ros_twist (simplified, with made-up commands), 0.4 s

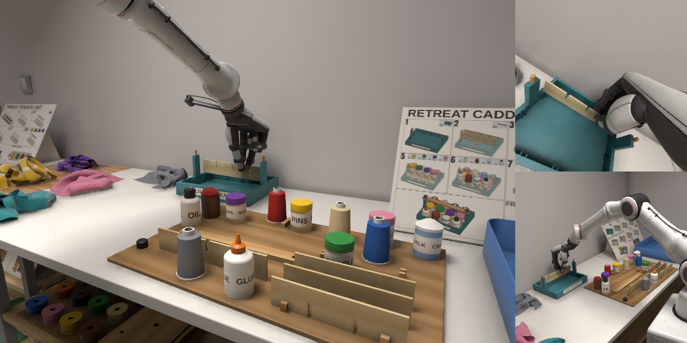R 870 -143 88, 9 3 -100, 99 -8 8, 0, tips 21 57 176, 33 76 178, 9 76 177, -14 61 79, -31 59 72. Base. Camera -17 -573 298, 89 38 -23, 39 -92 -1

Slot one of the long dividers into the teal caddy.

twist: {linear: {x: -0.002, y: -0.007, z: -0.012}, angular: {x: -0.01, y: -0.01, z: 0.00}}
gripper: {position: 0.000}
thumb: {thumb_x: 0.000, thumb_y: 0.000, thumb_z: 0.000}
index: {index_x: 0.000, index_y: 0.000, index_z: 0.000}
middle: {middle_x: 0.000, middle_y: 0.000, middle_z: 0.000}
ring: {ring_x: 0.000, ring_y: 0.000, ring_z: 0.000}
little: {little_x: 0.000, little_y: 0.000, little_z: 0.000}
cmd_vel: {linear: {x: 0.000, y: 0.000}, angular: {z: 0.000}}
